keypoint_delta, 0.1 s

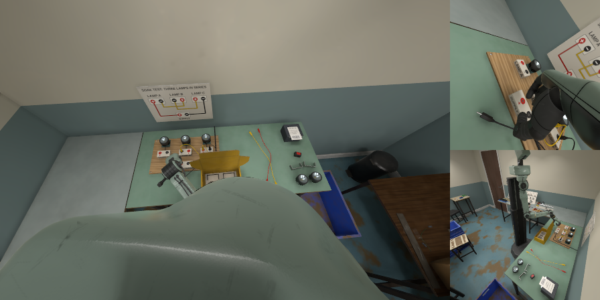R -284 864 375, 18 98 10, -58 2 82, 24, tips 23 26 129, 23 86 130, 8 53 89, -14 48 80. Base. Camera 950, 0 86 50, 100 0 0

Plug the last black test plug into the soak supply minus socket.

R513522482468505474458505478t500500500i500500500m500500500r500500499 B500500500
